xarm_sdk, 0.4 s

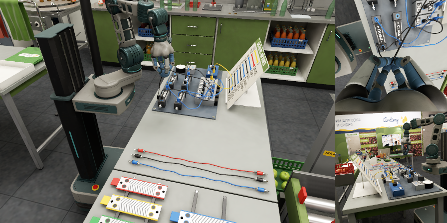R 381 -11 1061, 12 -6 -99, 51 -85 12, 0, tips 0 -10 158, 10 0 160, 0 9 160, -11 0 160. Base. Camera 572 -1043 1584, -14 80 -59, 99 17 -1
arm.set_servo_cartesian([380.6, -11.5, 1061.1, 173.2, -4.2, 31.3])
arm.set_gripper_position(2)
arm.move_thumb(0.0, -10.4, 158.4)
arm.move_index(10.0, 0.0, 159.7)
arm.move_middle(0.0, 8.9, 159.8)
arm.move_ring(-10.9, 0.0, 159.8)
base.move(0.0, 0.0, 0.0)

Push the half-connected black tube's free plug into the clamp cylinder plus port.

arm.set_servo_cartesian([380.6, -22.3, 1058.9, 172.3, -2.0, 33.1])
arm.set_gripper_position(0)
arm.move_thumb(0.0, 1.2, 152.4)
arm.move_index(-10.7, 0.0, 147.8)
arm.move_middle(0.0, -11.4, 147.5)
arm.move_ring(10.6, 0.0, 147.8)
